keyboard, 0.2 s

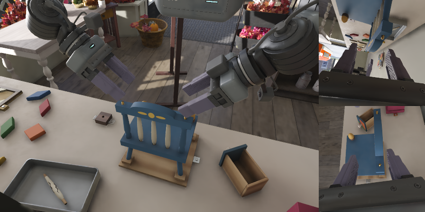R -87 292 388, 70 69 -19, -22 -5 -97, 60. L 62 293 338, -71 68 18, -21 4 -98, 60. Base. Camera 587, 0 68 73, 100 1 0

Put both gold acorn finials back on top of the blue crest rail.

R> a1 w16 q3 j6 L> d11 f1 w15 i1 q5 l6
